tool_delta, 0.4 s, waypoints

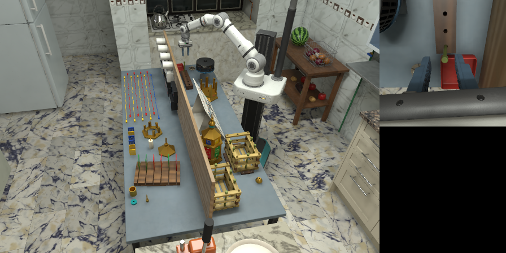R -33 1140 2341, 1 100 -2, -96 0 -27, 34. Base. Camera 1369, 0 64 77, 100 0 0

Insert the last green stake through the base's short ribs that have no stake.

R461504542499498509500 B500500500
